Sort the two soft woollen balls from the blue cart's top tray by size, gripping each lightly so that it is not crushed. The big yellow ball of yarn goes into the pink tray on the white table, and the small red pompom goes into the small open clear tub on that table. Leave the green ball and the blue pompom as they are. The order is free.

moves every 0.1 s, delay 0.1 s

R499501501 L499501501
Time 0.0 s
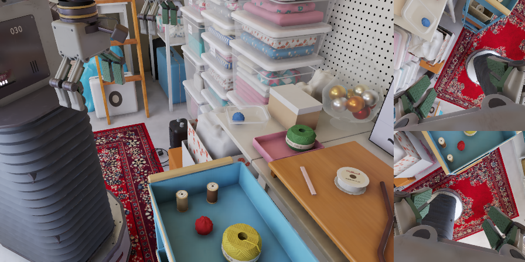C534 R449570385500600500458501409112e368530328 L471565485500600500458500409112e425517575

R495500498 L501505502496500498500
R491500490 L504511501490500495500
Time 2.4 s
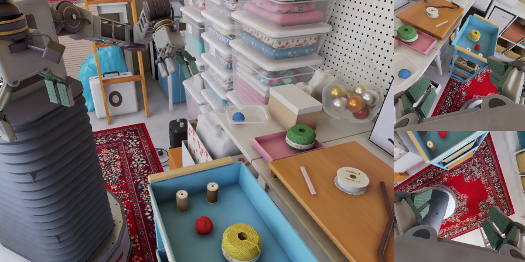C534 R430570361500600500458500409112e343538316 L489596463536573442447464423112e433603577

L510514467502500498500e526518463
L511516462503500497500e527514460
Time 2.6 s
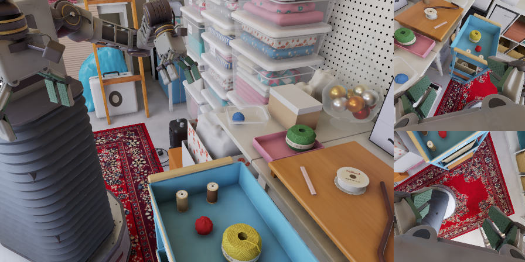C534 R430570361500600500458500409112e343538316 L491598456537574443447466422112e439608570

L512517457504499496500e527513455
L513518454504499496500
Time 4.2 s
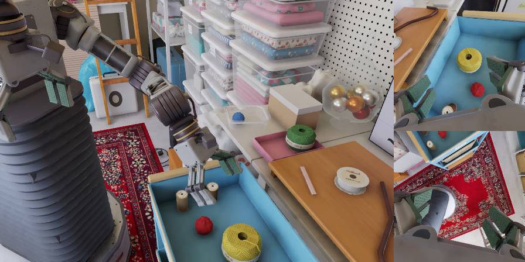C534 R430570361500600500458500409112e343538316 L517630374553576463443500418112e455610490

L514521472
L513520476
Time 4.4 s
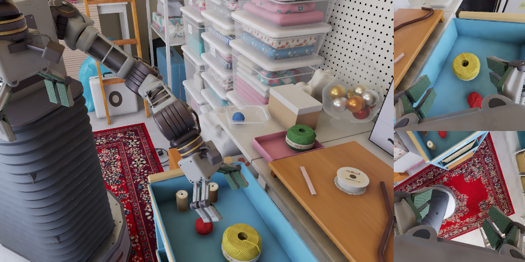C534 R430570361500600500458500409112e343538316 L520635367554576463443500418112e453608482

L511516483
L507511490
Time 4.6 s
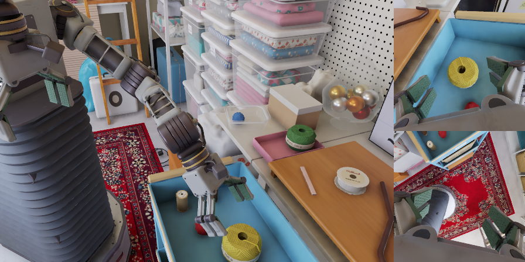C534 R430570361500600500458500409112e343538316 L522638362554575462443500418112e452606477

L504506497500499500500
L502502501
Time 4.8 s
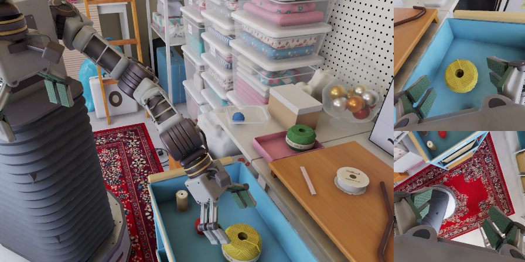C534 R430570361500600500458500409112e343538316 L523640361554575463443500418112e451606476

hold
hold
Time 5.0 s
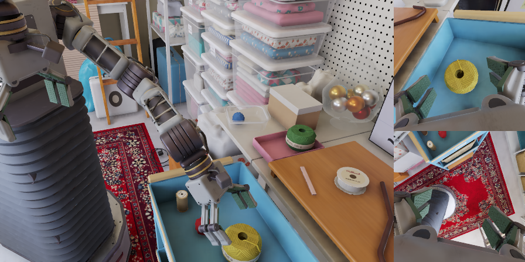C534 R430570361500600500458500409112e343538316 L523640361554576463443500418112e451605475

hold
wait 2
R499501502 L500501502
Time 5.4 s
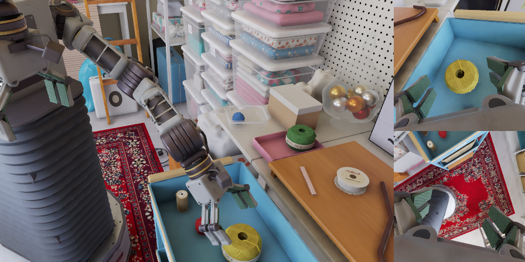C534 R430570361500600500458501409112e343538316 L523640361554576463443500418112e451605475

hold
L500500502
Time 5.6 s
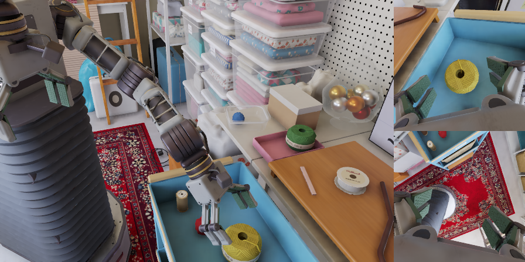C534 R430570361500600500458501409112e343538316 L523640361554576463443500418112e451605475

hold
hold
L504507499
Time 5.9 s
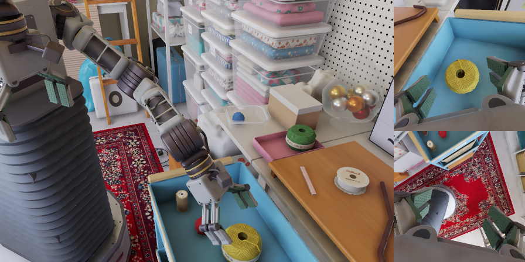C534 R430570361500600500458501409112e343538316 L523640361554576463443500418112e451605475

L507515496
L508520495
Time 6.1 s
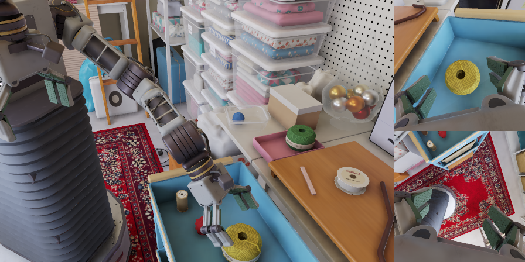C534 R429570361500600500458500409112e343538316 L525643360554576463443500418112e450605473

L507520496
L505518498
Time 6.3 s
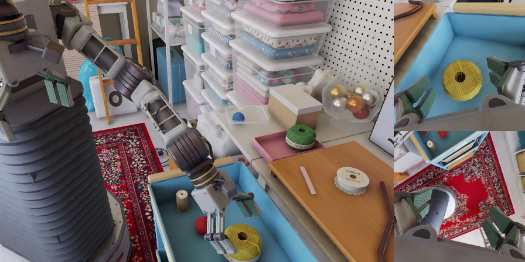C534 R430570361500600500458501409112e343538316 L527648359554576463443500418112e449604470

L502513499
L501507500
